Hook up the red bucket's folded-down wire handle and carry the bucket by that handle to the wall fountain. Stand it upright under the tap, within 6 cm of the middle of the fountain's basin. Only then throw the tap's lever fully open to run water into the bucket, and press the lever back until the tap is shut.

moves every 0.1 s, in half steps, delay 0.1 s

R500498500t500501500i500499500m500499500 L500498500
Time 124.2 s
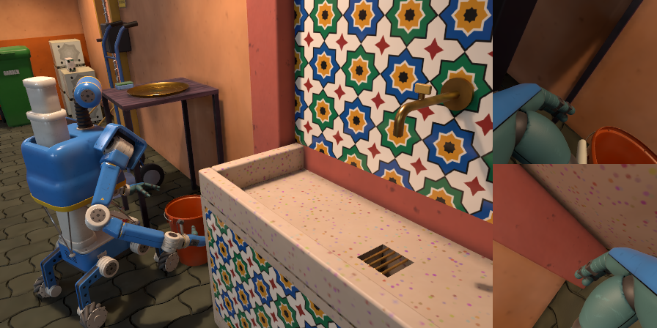C523 R431752655513520597588542480096t515488623i521606624m504606625e330695606 L349742754592530474476492403096t515512623i521394624m504394625e225716708

R495496509498496496500t500512501i500488501m500488500 L497500497499502501500
R486494523496488493500t500512501i500486501 L494506494496506502500
R472490547493478485500t500514501i500487500m500488500 L491512486490512504500
R458488570488466478500t500511500i500495500m500489500 L487522476487518507500
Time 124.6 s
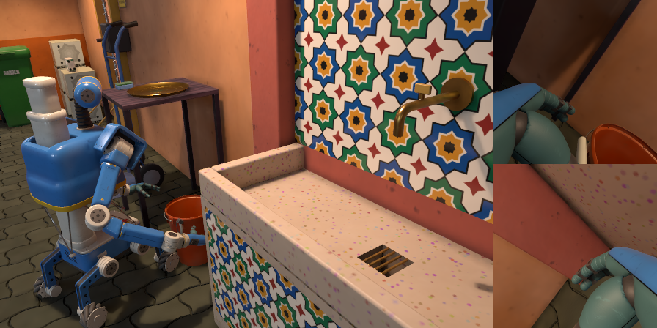C523 R429751657509521597590539483080t515499624i521593625m504595625e330696606 L348743753591531472473491404096t515512623i521394624m504394625e224716710

R446486589485458472500t500511501i500494501m500496500 L482526467483522512500
R440484598485452469500t500504500i500496500m500496500 L476534458479528513500
R438484601484450468500t500509500i500493500m500497500e508502500 L476536453478530515500
R438484603484448468500t501520497i500487499m500492499 L475538448478530515500
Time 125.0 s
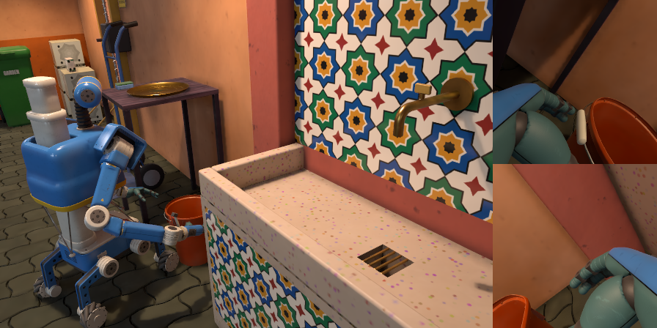C523 R418750674487530594597521507062t515510625i521585626m504588625e328697608 L345749746583533455460477411096t515512623i521394624m504394625e217715722

R438484603484448468500t500504500i500497500m500497500 L477534448479528513500
R439484602484450468500t500491500i500505500m500501500 L480532451480526512500
R438484601484450468500 L483526459485522510500
R438482603484450468500 L487518471489516506500
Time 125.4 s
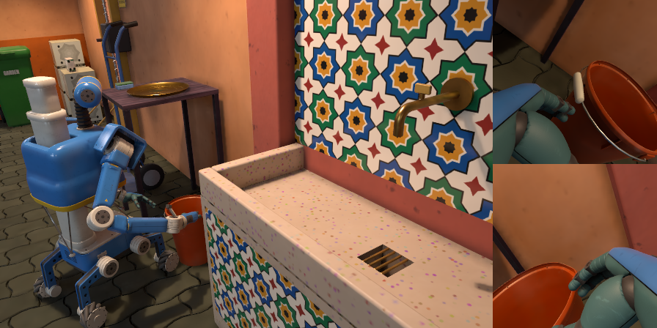C523 R406748693465546582593503538055t515514625i521583626m504585625e332698607 L340756735570532436448462423096t515512623i521394624m504394625e213713738

R436482605484450468500e569498491 L492510482493510504500
R436484605484450468500 L497504492
R438484601484450468500
R443484595482450469500
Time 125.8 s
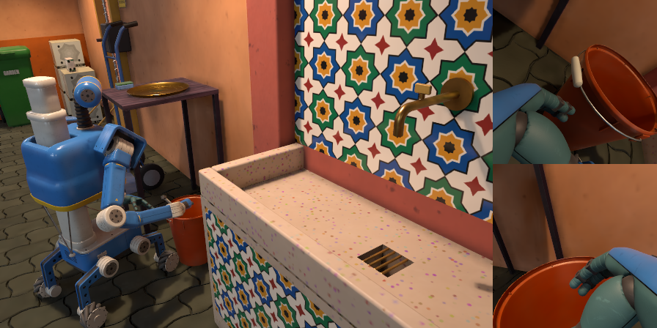C523 R393746712453563562574491566061t515509624i521585626m504586625e344698606 L339758732566531431445457428096t515512623i521394624m504394625e213712745

R446484592482450469500
R451486586482450469500
R454486580482452469500
R457486578481452468500e587534577
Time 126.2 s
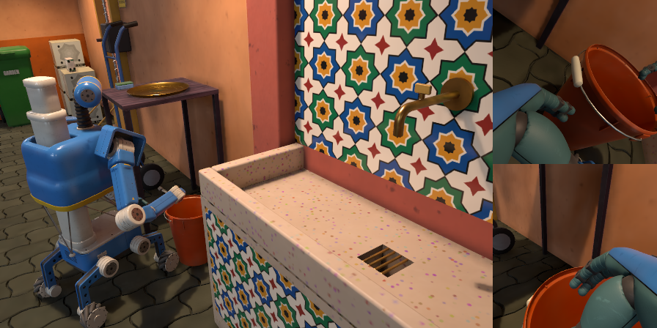C523 R382744728451578538546487588061t515509624i521585626m504586625e362701612 L339758732566531431445457428096t515512623i521394624m504394625e213712745

R459488575479452469500e589534590
R462488575479450469500e590528602
R468488566478452471500
R473490560479450469500
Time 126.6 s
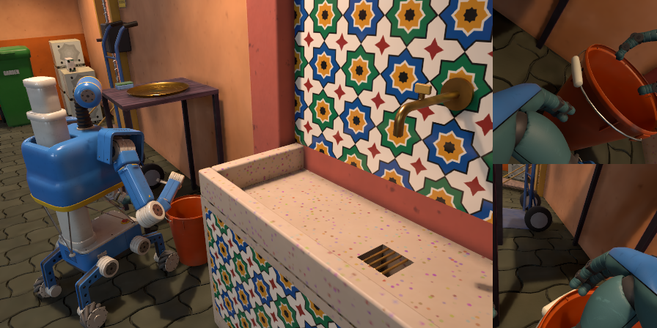C523 R375743742460591512514493599061t515509624i521585626m504586625e379707628 L339758732566531431445457428096t515512623i521394624m504394625e213712745

R480492550477452469500
R486494541477452469500
R490494537475452471500
R492494534475452471500
